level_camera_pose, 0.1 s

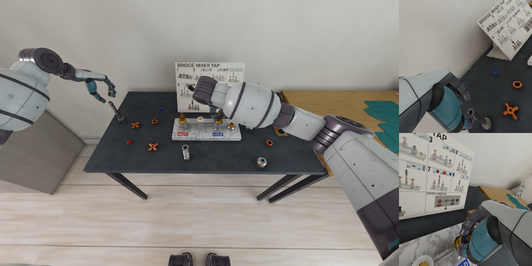R 102 510 516, 1 100 1, 79 -1 61, 19, tips 24 38 153, 34 75 154, 10 80 154. L -491 432 589, 0 100 0, -38 0 -93, 34, tips 21 -31 153, 34 -85 155, 9 -85 154. Base. Head 1 52. Camera 1407, 0 78 62, 100 0 0
R526628379501600501579499561019t500500500i500500500m500500500 L377608397500600500462500407034t500500500i500500500m500500500 B500500500 E500500

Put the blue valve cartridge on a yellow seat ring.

R526628378501600500588499547004t501527490i498488496m499485495 Li500501500m500501500
